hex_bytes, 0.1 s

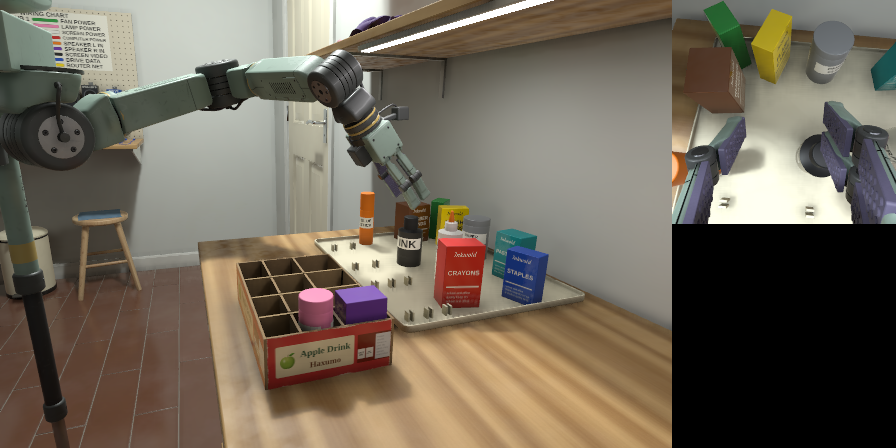R 133 149 792, 55 79 26, 43 0 -90, 62. Base. Camera 1082, 0 26 97, 100 -2 0

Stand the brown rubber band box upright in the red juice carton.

89E7138868098107EA7B3800800800
